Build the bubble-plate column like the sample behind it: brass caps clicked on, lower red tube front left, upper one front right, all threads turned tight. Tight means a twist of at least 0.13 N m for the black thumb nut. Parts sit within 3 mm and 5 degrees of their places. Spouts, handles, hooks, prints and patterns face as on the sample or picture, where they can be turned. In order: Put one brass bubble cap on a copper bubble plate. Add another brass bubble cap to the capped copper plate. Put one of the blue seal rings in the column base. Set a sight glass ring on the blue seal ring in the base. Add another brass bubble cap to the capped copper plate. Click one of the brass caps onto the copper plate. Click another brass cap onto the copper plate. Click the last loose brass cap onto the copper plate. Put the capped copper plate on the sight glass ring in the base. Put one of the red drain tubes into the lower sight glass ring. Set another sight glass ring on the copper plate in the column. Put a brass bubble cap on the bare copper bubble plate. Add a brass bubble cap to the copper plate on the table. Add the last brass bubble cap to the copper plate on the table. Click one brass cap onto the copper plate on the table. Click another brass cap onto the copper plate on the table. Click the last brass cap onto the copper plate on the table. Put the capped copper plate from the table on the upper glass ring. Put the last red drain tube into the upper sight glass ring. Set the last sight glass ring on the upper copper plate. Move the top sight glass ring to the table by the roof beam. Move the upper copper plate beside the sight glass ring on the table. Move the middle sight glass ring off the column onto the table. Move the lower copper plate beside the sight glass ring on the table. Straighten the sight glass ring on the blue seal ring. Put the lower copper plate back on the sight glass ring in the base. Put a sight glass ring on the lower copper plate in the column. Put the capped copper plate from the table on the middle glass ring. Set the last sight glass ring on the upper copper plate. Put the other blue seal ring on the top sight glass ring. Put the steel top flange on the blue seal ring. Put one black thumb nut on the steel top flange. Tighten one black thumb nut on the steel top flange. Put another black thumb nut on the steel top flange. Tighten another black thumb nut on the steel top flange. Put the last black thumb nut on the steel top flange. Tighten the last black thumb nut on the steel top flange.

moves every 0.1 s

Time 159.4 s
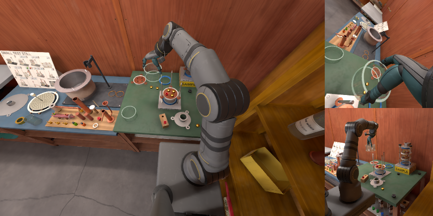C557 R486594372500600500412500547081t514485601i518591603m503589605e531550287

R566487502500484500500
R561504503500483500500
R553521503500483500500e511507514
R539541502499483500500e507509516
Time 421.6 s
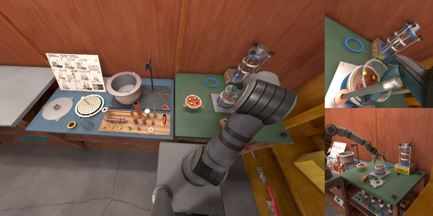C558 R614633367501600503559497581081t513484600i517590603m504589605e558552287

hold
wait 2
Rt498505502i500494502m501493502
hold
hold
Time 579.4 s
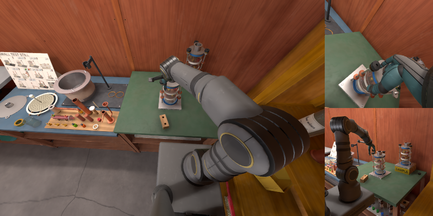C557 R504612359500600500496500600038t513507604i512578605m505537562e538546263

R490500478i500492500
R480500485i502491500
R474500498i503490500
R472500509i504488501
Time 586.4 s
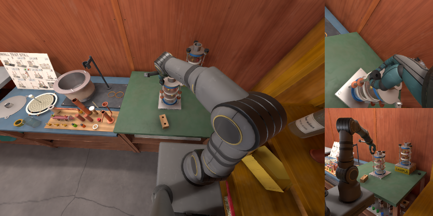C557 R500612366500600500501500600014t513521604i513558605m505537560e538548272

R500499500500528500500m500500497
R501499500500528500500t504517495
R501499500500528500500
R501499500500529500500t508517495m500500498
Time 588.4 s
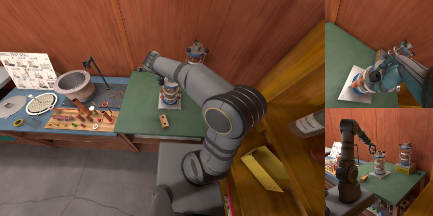C557 R499612366500600500542500591023t511515604i515564606m505537557e535549278

R501498500t501500500m500500504
R501493500t501500500m500500503
R500487500m500500502
R500484500t501500500
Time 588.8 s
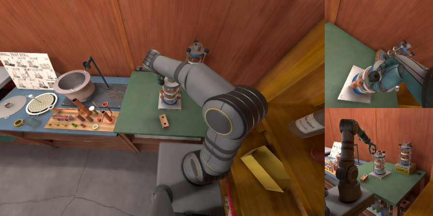C557 R499610366500600500542500591023t512515605i513564606m505537562e535549277

R500486500
hold
R501496500
hold
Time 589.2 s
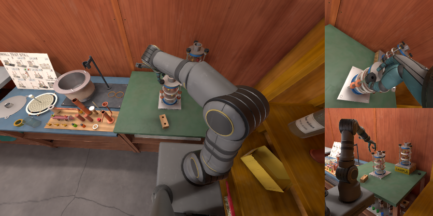C557 R499607366500600500542500591023t513515605i513564606m505536562e535549277

hold
hold
R501491501t500497500i500503500
R504483501t500492500i500509500
R515479502t500490500i500510500
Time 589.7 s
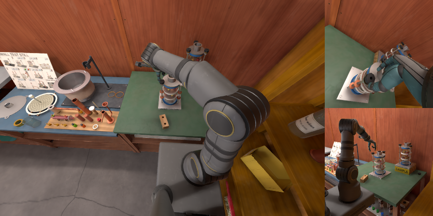C557 R499605366500600500542500591025t512513605i513565606m505537562e536549276

R528481504501500500500
R544489508
R555497512502500499500
R562505516
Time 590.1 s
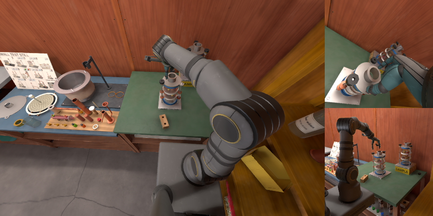C557 R512600368500600501542499591038t512505605i513574606m505537562e538548272

R564511518
R563514520501500499500
R561517522
R559519525502499499500
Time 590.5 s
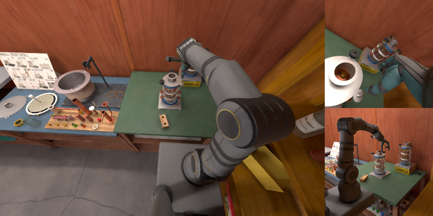C557 R534604375501600502542497591038t512504605i513574606m505537562e541548273

R558521527
R556523529502498499500
R555524530502497499500
R553525532502496499500
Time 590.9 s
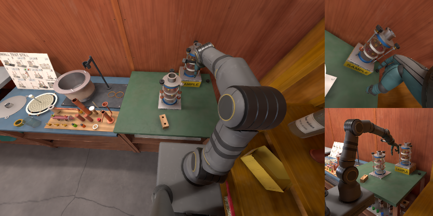C557 R551611384502600504540496592038t512504605i513574606m505537562e544550281

R552526533502496499500
R550528534502496499500
R548529535502496500500
R546531537502495500500
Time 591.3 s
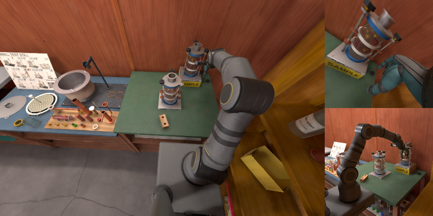C557 R570620396502600506535494593038t512504605i513574606m505537562e552557294

R543532539502495500500
R541534540502494499500
R538535540502494499500
R534537539502493499500
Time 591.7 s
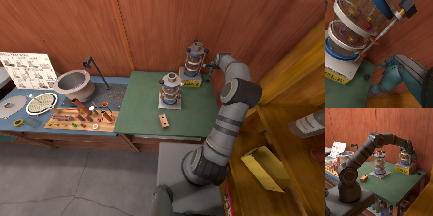C557 R585632409502600507529493595038t512504605i513574606m505537562e563572307

R530538536502493500500
R522537530502494500500
R516533522502496500500
R509526514
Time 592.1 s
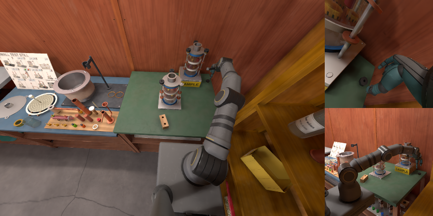C557 R596647422502600509521491597038t512504605i513574606m505537562e568595317

R504519507501498500500
R501510503501499500500
hold
hold
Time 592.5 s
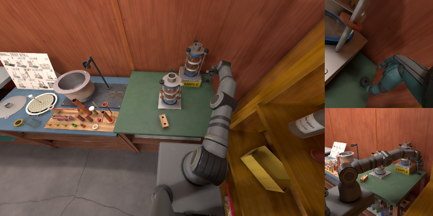C557 R597652424502599510520490597038t512504605i513574606m505537562e568602319

hold
hold
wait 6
R499510500t500504500i499496500
R499520500
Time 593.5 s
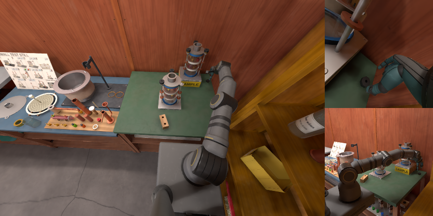C557 R597653424502599510520490597036t512506605i513572606m505537562e568602319

R499528500t500504500i500496500
R500528500500500499500t500503500i500496500
R500523500t500503500i500496500
R500518500t500503500i500496500
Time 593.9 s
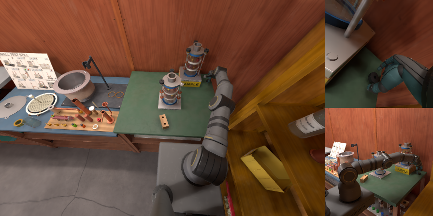C557 R596662424502599510520490597031t512509605i512568606m505537562e568606319

R501510500t500504500i500495500
Rt500504500i500495500
Rt500504500i500494500
Rt500504500i500494500
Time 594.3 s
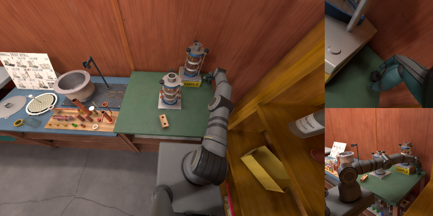C557 R597665424503599510520489597023t513514605i512562606m505537562e568608320

Rt500504500i500494500
Rt500505500i500493500
Rt500505500i500493500
Rt500502500i500497500
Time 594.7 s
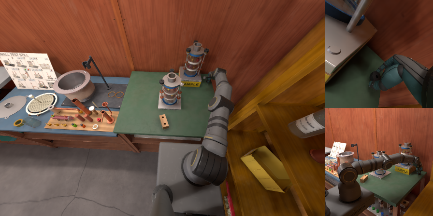C557 R597665424503599510520489597017t513517605i512556606m505537562e568608320

Rt500504499i501495498
R500499500t501509498i502491497m500500498
R500491499t501511498i502490497m500500497
R498481498i501490498
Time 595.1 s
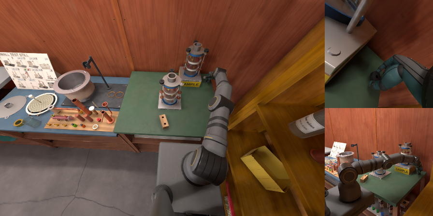C557 R597663424503599510520489597016t513518605i513555605m505537560e568608320

R494467491m500500497
R487459483i501490497m500500497
R480454472
R474455464
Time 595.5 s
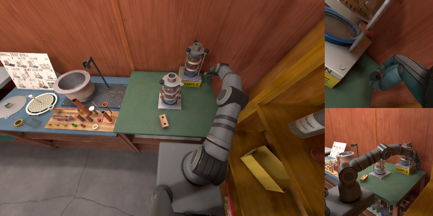C557 R593651419503599511520489597016t513518605i513555605m505537557e569588315

R469458459m500500497
R466460457
R464462458
R463463459m500501498
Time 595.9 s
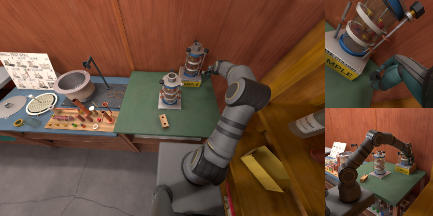C557 R582637405503599511520488597016t513518605i513555605m505537554e563566301

R461464460
R460464460499499501500
R458464461499498501500
R458465462
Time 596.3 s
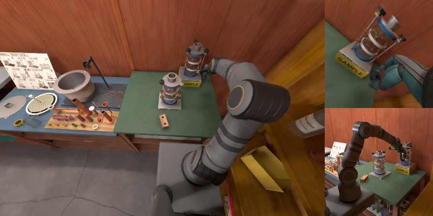C557 R566623389503599511519489598016t513518605i513555605m505538553e553553286

R455466464499497500500
R453468465499497500500
R452469466499496500500
R450471468499495501500
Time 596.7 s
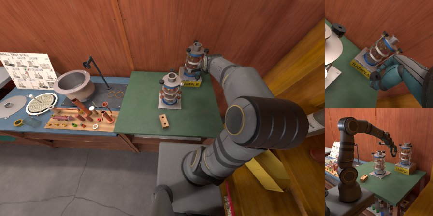C557 R550611376503599511515489598016t513518605i513555605m505538553e544547271

R449474471499494501500
R450478473499494501500
R455485478499494500500
R462493483499494500500e488501482
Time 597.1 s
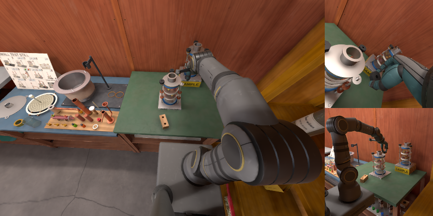C557 R535605367501599511509489599016t513518605i513555605m505538553e538546259

R474502490
R485507495500497500500
R494507498
hold
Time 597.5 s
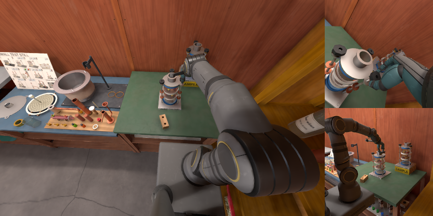C557 R527606364501599511505489599016t513518605i513555605m505538553e536547257

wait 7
R501500501
hold
R501500502
R501500501
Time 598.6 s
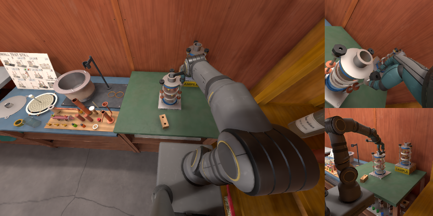C557 R528606364501599511505489599016t513518605i513555605m505538553e536547257

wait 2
R501500501
R501502502499500500500
R502504503498500500500
R502505503498500499500
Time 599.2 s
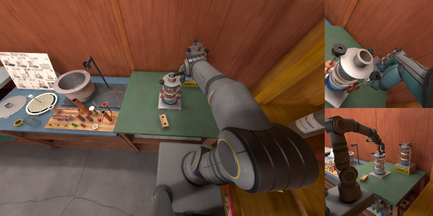C557 R528607365501599510505490599016t513518605i513555605m505538553e536547258

R501506503
R501506502
R501506501
R501505501
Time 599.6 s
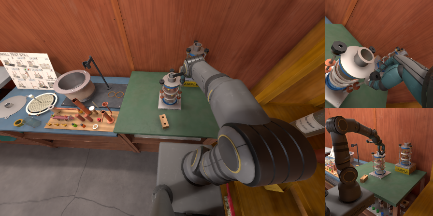C557 R528609365502600509505491599016t513518605i513555605m505538553e537546259

R501505500
R501506500
R501498501
hold
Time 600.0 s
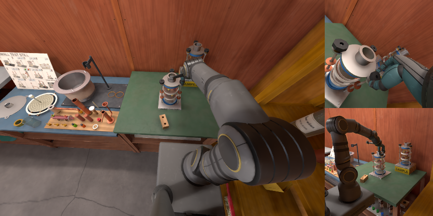C557 R528611365502600509505491599016t513518605i513555605m505538553e537546260

hold
hold
hold
hold
R500500500499500499500
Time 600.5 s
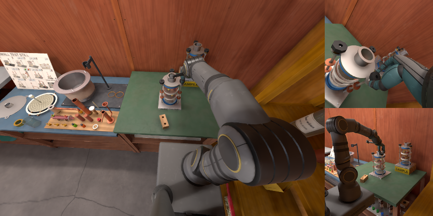C557 R528609365502600509505491599016t513517605i513555605m505538553e537546259

R500501500498500498500t499511498i501491498
R500502500497500497500
R501504501
R501505501
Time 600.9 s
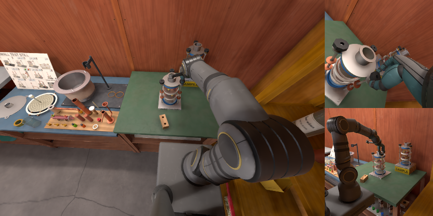C557 R528610365505600506505494600016t512518605i512555605m505538553e537546260

R501505501
hold
R501502500
hold
R501500501
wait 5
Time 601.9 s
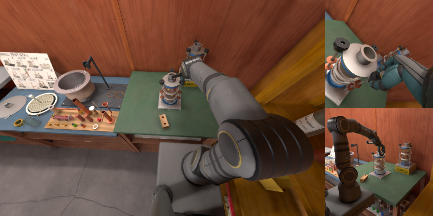C557 R528611365505600506505494600016t512518605i513555605m505538553e537546261

R501500500500507500500
R502500500500515501500t501513497i502489497
R502500501500520500500t501514497i502488497
R502500501500521500500
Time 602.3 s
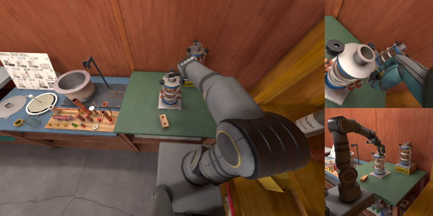C557 R528611365506600505521494598016t513518605i513555606m505538553e537546262

R501501501500521500500
R502501501500522500500t501513497
R502500501500522500500
R502500501500522500500
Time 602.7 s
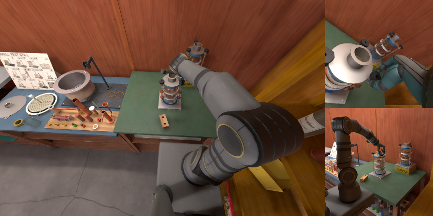C557 R528611365507600504546494589016t513518605i513555606m505538553e538547266

R502500501500521500500
R501500501500521500500
R502500500500521500500
R501501500500521500500
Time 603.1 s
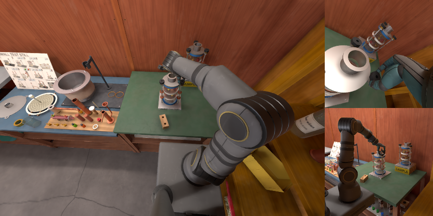C557 R528611365508600502565493576016t513518605i513555606m505538553e541548273

R502501500500521500500
R501501500500521500500
R502500500500521500500
R501500500500520500500
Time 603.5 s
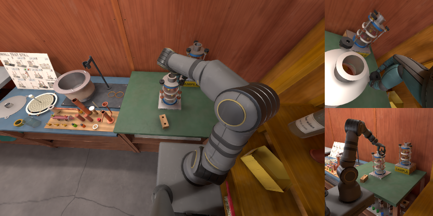C557 R529611365508600500584493554016t513518605i513555606m505538553e543550281

R501500500500514500500
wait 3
Rt500507499i501494499
Rt499500500i500499500
Rt500499500i500501500
Rt500498500i500501500
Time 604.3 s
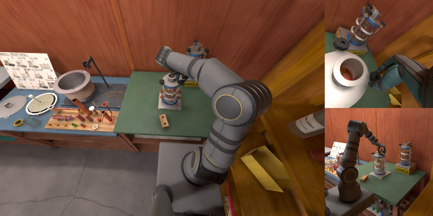C557 R529611365508600499588493546018t513516605i513556606m505538553e543551285

Rt500498500i500502500
Rt500497500i500503500
R501500500t500493499i500511499m500499503
Rt500489499i500514499m500499506
Rt500492500m500498506
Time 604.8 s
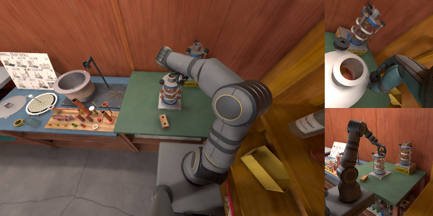C557 R529611365508600499588493546029t513510604i513566605m505537556e543551285

Rt500497500m500500505
Rm500500504
hold
R499499499500501503500
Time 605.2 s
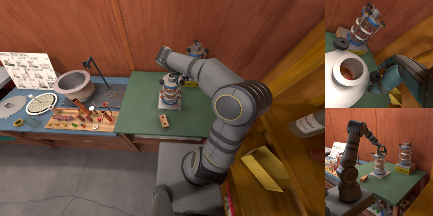C557 R529611365508600499588493546035t513507604i513572605m505536561e543551285

R497499497500501507500
R496499497501501509500
R497499497
R499499499
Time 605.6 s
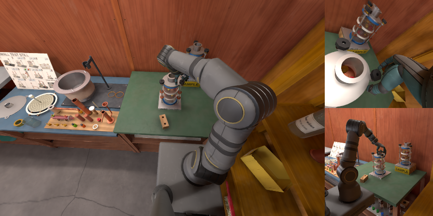C557 R527611364501600500589500545034t513507604i513572605m505536562e543550282

hold
hold
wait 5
R497500499
R494500496500499500500
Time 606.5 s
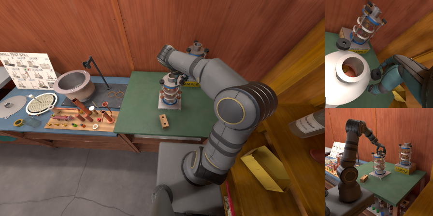C557 R526611364500600500589500545034t513507604i513572605m505536562e543550282

R493500488499498500500
R494500481500497500500
R490500479
R484500482500497500500i500496500
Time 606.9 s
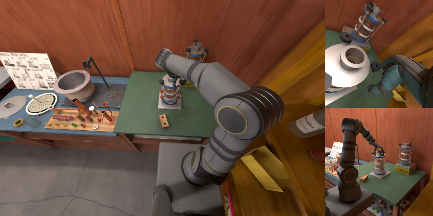C557 R523611357500600500588500548037t513507604i512576605m505536562e541549277

R478500494i500494501
R477500506499497500500i501493501
R484500518500497500500
R496501524500496500500i503498500e507508525
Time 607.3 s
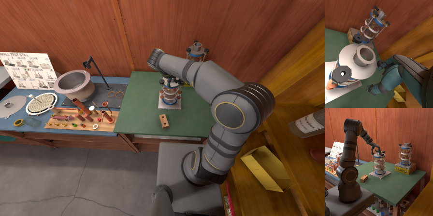C557 R517611358500600500587500550033t513507604i512568605m505536562e541550281

R510501521i502501500
R519501515500497501500
R523500504500497501500i500505500
R524500493500497500500i499506500
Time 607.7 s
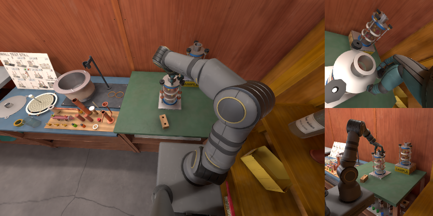C557 R522611364500600500584500554032t513507604i516568606m505536562e543551283

R518500482500498500500i499507500
R509500475500498500500i498502500
R494500477500497500500i498498500
R484500482i498495500
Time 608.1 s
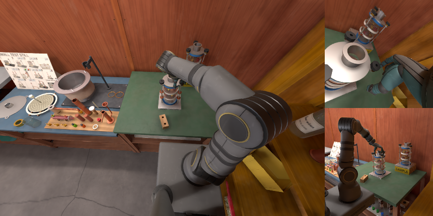C557 R524612357500600500582500557038t513507604i513578605m505536562e540548273

R478500494499497500500i498493500
R476500505499497500500i500492500
R484500518500496500500i502493501
R495501525500496500500
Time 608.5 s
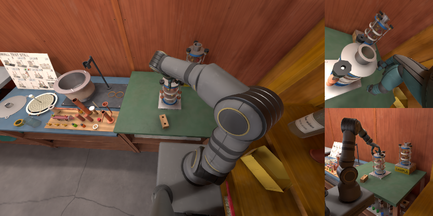C557 R517611359501600500580500559032t513507604i511568605m505536562e541548277

R510501522i502500501
R519501515500497501500i502503500
R528501505500497500500i501506500
R532500498500497500500i500508500
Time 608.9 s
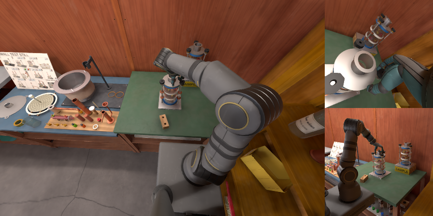C557 R523612364500600500578500563033t513507604i515569606m505536562e543549279

R526500494i499508500
Ri498503499
Ri499500499
Ri499498500
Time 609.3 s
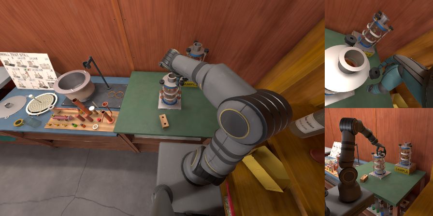C557 R528612362500600500577500563035t513507604i513573605m505536562e542548274

hold
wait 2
R498500499
R495500496
R494500488500499500500
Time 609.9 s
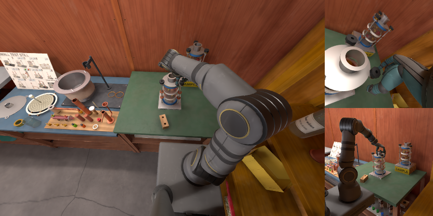C557 R527612362500600500577500563034t513507604i513571605m505536562e542548274

R494500481500498500500
R490500479500497500500
R483500482500497500500
R477500494500497501500i501495500
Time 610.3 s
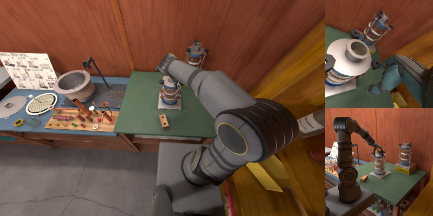C557 R524612355501600500576500565036t513507604i511575605m505536562e538547267

R477500506500497501500i502494500
R485500519i502496500
R496501525
R510500523i501502500
